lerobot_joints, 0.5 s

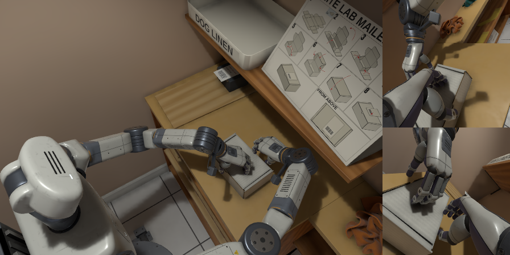R joints 80 19 -87 40 137 -68 -89, 690 -64 883, 9 28 -96, -8 96 27, 41, tips 14 19 124, 22 74 125, 4 75 126, -13 75 122, -27 77 109. L joints 53 11 -52 96 38 -85 22, 563 -45 889, -2 2 -100, -79 61 3, 71, tips 15 -3 124, 21 -91 125, 4 -87 125, -12 -91 121, -28 -92 108. Torso joints 639. Base. Camera 189 -404 1894, 30 50 -81, 79 -60 -8
{"right_j1.pos": 80.1, "right_j2.pos": 18.5, "right_j3.pos": -86.8, "right_j4.pos": 39.6, "right_j5.pos": 137.0, "right_j6.pos": -67.6, "right_j7.pos": -89.5, "right_grip.pos": 42, "right_thumb_x.pos": 14.5, "right_thumb_y.pos": 19.0, "right_thumb_z.pos": 124.3, "right_index_x.pos": 21.6, "right_index_y.pos": 74.3, "right_index_z.pos": 125.5, "right_middle_x.pos": 3.7, "right_middle_y.pos": 75.3, "right_middle_z.pos": 125.6, "right_ring_x.pos": -12.7, "right_ring_y.pos": 75.4, "right_ring_z.pos": 121.5, "right_little_x.pos": -27.2, "right_little_y.pos": 77.5, "right_little_z.pos": 109.3, "left_j1.pos": 53.3, "left_j2.pos": 11.1, "left_j3.pos": -51.7, "left_j4.pos": 96.0, "left_j5.pos": 38.0, "left_j6.pos": -85.4, "left_j7.pos": 21.6, "left_grip.pos": 74, "left_thumb_x.pos": 15.2, "left_thumb_y.pos": -3.3, "left_thumb_z.pos": 124.3, "left_index_x.pos": 20.7, "left_index_y.pos": -90.9, "left_index_z.pos": 125.1, "left_middle_x.pos": 4.4, "left_middle_y.pos": -87.3, "left_middle_z.pos": 125.2, "left_ring_x.pos": -12.1, "left_ring_y.pos": -91.4, "left_ring_z.pos": 121.3, "left_little_x.pos": -27.5, "left_little_y.pos": -92.4, "left_little_z.pos": 108.1, "t1.pos": 639.1, "forward.pos": 0.0, "left.pos": 0.0, "turn_left.pos": 0.0}

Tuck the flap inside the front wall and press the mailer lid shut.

{"right_j1.pos": 79.9, "right_j2.pos": 17.4, "right_j3.pos": -87.1, "right_j4.pos": 37.6, "right_j5.pos": 136.5, "right_j6.pos": -68.6, "right_j7.pos": -90.2, "right_grip.pos": 42, "right_thumb_x.pos": 14.7, "right_thumb_y.pos": 19.6, "right_thumb_z.pos": 124.3, "right_index_x.pos": 20.6, "right_index_y.pos": 73.3, "right_index_z.pos": 125.5, "right_middle_x.pos": 3.8, "right_middle_y.pos": 74.5, "right_middle_z.pos": 125.5, "right_ring_x.pos": -12.6, "right_ring_y.pos": 74.8, "right_ring_z.pos": 121.5, "right_little_x.pos": -27.3, "right_little_y.pos": 77.2, "right_little_z.pos": 109.3, "left_j1.pos": 53.0, "left_j2.pos": 10.9, "left_j3.pos": -51.6, "left_j4.pos": 95.3, "left_j5.pos": 38.6, "left_j6.pos": -85.4, "left_j7.pos": 21.4, "left_grip.pos": 75, "left_thumb_x.pos": 15.3, "left_thumb_y.pos": -3.1, "left_thumb_z.pos": 124.3, "left_index_x.pos": 20.6, "left_index_y.pos": -91.0, "left_index_z.pos": 125.0, "left_middle_x.pos": 4.0, "left_middle_y.pos": -89.8, "left_middle_z.pos": 125.6, "left_ring_x.pos": -12.2, "left_ring_y.pos": -91.2, "left_ring_z.pos": 121.3, "left_little_x.pos": -27.5, "left_little_y.pos": -92.4, "left_little_z.pos": 108.3, "t1.pos": 638.9, "forward.pos": 0.0, "left.pos": 0.0, "turn_left.pos": 0.0}
